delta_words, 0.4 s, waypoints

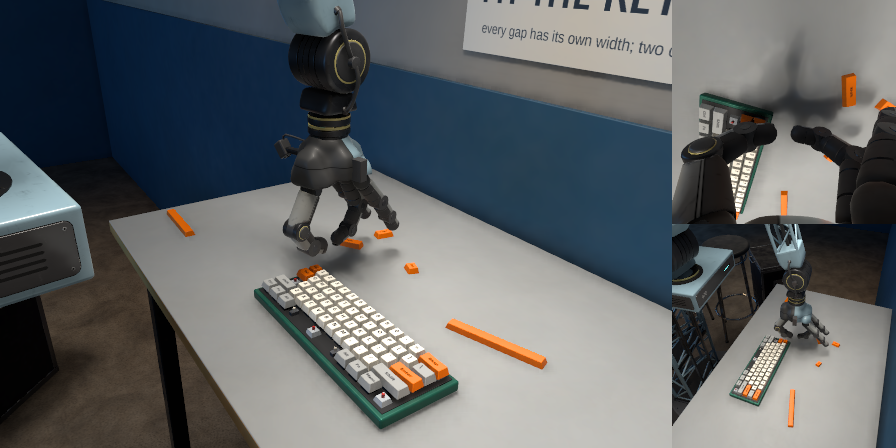R -7 387 753, 0 100 0, 67 0 74, 16, tips 0 -21 158, 30 121 160, 0 18 159, -30 119 162. Camera 437, 0 42 91, 100 -1 0

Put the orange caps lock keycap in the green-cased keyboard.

R right 43 up 1 away 76 ccw 35 open 4t500498501i500502498m500502500r500505495
